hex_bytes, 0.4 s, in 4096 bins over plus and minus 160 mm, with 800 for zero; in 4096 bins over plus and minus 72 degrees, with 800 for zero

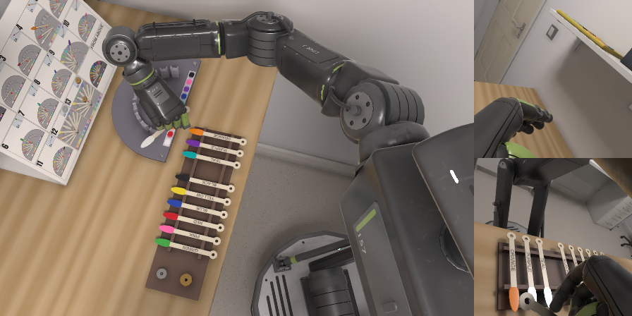R -152 950 476, 1 100 -1, 68 -1 -74, 0, tips 17 35 107, 19 56 108, 6 44 63, -10 42 56, -22 41 51. L -168 624 -102, -80 35 48, 50 -3 86, 96, tips 15 12 123, 21 -106 124, 4 -106 125, -13 -107 122, -28 -104 102. Base. Camera 1035, -1 93 37, 100 1 0

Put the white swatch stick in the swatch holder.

8095B586A80280F605FFF8008008008008008008008097F48058157F78008008008007FF800800800800000800800800800800800800800800800800800800800800800800800
